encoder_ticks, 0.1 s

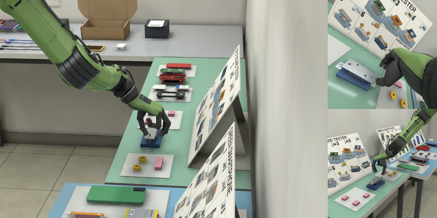R joints -24 44 93 -72 104, 275 -535 65, 1 -7 -100, 7 -100 7, 39, tips 16 21 124, 24 74 125, 6 74 125, -10 40 65. Torso joints 892. Base. Camera -1256 -899 869, 89 19 -42, 20 -98 -2
1771,2552,3101,1233,3227,39,16,21,124,24,74,125,6,74,125,-10,40,65,892,0,0,2048

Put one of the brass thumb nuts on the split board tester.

1661,2577,3158,1256,3309,34,16,26,124,24,71,125,6,71,125,-10,40,64,892,0,0,2048
